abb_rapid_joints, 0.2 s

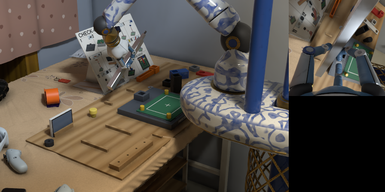R joints -5 44 8 96 -52 61 -130, 552 -64 182, 2 -62 -79, -100 5 -7, 17, tips 0 -23 146, 6 12 141, -6 12 141. Torso joints 572. Base. Camera -429 1369 829, 48 -77 -42, -85 -53 -1
MoveAbsJ [-4.8,43.5,8.0,96.2,-51.5,60.6,-130.5], vmax, fine, tool0;
g_MoveTo 16.9;
Set_thumb [0.0,-23.1,146.2];
Set_index [5.8,11.6,141.4];
Set_middle [-6.2,11.7,141.5];
Set_torso [571.6];
Set_base [0.0,0.0,0.0];

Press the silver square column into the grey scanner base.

MoveAbsJ [-15.8,45.7,1.8,100.1,-59.4,71.0,-117.6], vmax, fine, tool0;
g_MoveTo 2.1;
Set_thumb [0.0,6.7,130.4];
Set_index [-11.3,-6.7,124.8];
Set_middle [11.0,-6.6,124.8];
Set_base [0.3,-0.1,0.0];
